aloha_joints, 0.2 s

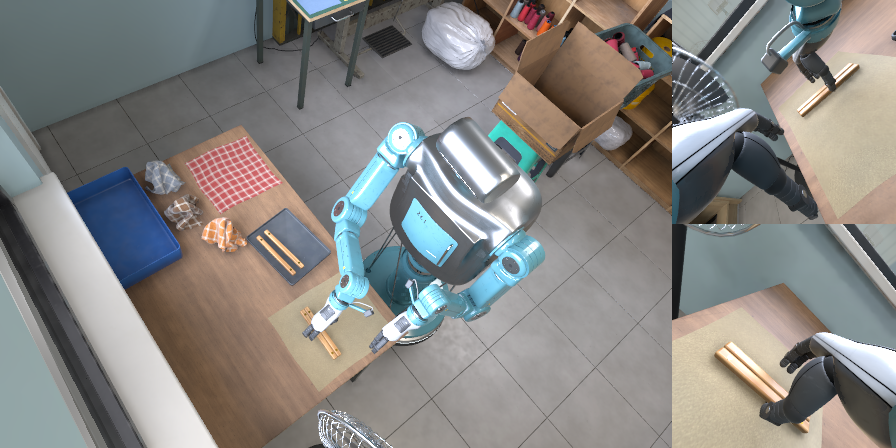R joints 50 -1 -51 82 2 -85 52, 562 16 41, 0 0 -100, 100 -1 0, 61, tips 15 9 124, 21 85 125, 4 85 125. L joints 13 3 -17 137 -7 -103 14, 422 163 89, 0 0 -100, -100 0 0, 96, tips 15 12 123, 21 -106 124, 4 -106 125. Torso joints 256. Base. Camera 948 261 1505, -39 -31 -87, -78 61 13
[0.226, 0.061, -0.296, 2.387, -0.117, -1.800, 0.253, 1.00, 0.015, 0.012, 0.123, 0.021, -0.106, 0.124, 0.004, -0.106, 0.125, 0.869, -0.018, -0.899, 1.439, 0.029, -1.489, 0.901, 0.64, 0.015, 0.009, 0.124, 0.021, 0.085, 0.125, 0.004, 0.085, 0.125, 0.256, 0.000, 0.000, 0.000]

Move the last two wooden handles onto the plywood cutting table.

[0.226, 0.061, -0.297, 2.388, -0.118, -1.800, 0.253, 1.00, 0.015, 0.012, 0.123, 0.021, -0.106, 0.124, 0.004, -0.106, 0.125, 0.862, 0.028, -0.877, 1.523, 0.055, -1.530, 0.872, 0.65, 0.015, 0.009, 0.124, 0.021, 0.086, 0.125, 0.004, 0.086, 0.125, 0.256, 0.000, 0.000, 0.000]
